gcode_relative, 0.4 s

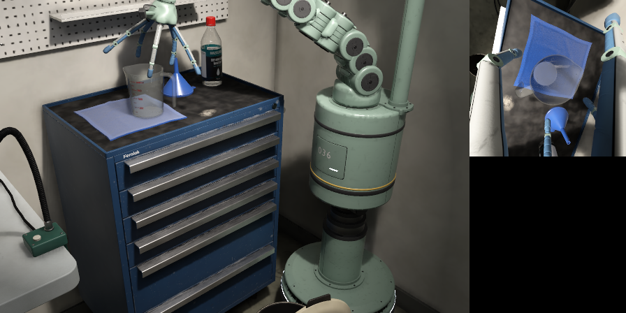R 527 -403 1123, 21 -15 -97, -60 -80 0, 170, tips 0 -91 191, 138 -45 166, 54 74 191, -53 74 191, -138 -45 165. Camera 1262 857 1561, -57 -68 -47, -76 65 0

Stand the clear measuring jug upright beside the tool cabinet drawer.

G91 G1 X-35.0 Y26.4 Z49.4 A0.0 B0.0 C0.0 S170.0
